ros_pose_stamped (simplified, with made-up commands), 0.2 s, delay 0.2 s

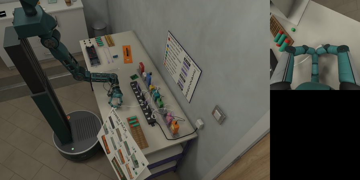R 395 -279 20, -20 -63 -75, -16 78 -61, 4, tips 0 -8 137, 12 7 133, -8 5 137. Base. Camera 221 -1145 1298, 22 60 -77, 94 -34 1
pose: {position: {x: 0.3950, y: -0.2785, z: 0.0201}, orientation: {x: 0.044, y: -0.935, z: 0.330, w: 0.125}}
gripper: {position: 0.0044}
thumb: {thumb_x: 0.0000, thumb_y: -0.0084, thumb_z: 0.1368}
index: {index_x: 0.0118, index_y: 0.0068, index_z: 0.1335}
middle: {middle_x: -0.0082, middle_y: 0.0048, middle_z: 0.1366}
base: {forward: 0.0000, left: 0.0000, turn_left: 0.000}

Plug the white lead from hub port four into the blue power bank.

pose: {position: {x: 0.3951, y: -0.2785, z: 0.0155}, orientation: {x: 0.044, y: -0.935, z: 0.329, w: 0.126}}
gripper: {position: 0.0000}
thumb: {thumb_x: 0.0000, thumb_y: -0.0046, thumb_z: 0.1345}
index: {index_x: 0.0115, index_y: 0.0068, index_z: 0.1336}
middle: {middle_x: -0.0034, middle_y: 0.0019, middle_z: 0.1328}
